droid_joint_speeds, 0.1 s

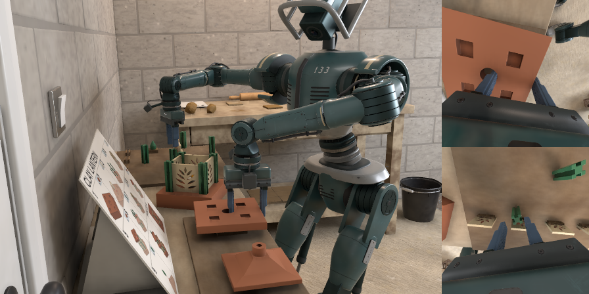R joints 81 86 -83 112 89 -88 -149, 369 -424 111, 1 0 -100, -9 -100 0, 38. L joints 92 35 -107 99 -91 74 -55, 466 145 49, 1 0 -100, -88 47 -1, 68. Torso joints 396. Base. Camera 1089 965 479, -54 -81 -24, -83 56 -3

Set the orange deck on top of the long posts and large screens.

[0.00, 0.01, 0.00, 0.01, 0.00, 0.00, 0.00, 0.66, 0.02, 0.03, 0.01, 0.02, 0.01, 0.02, -0.01, 0.51, -0.001, 0.000, 0.000, 0.00]
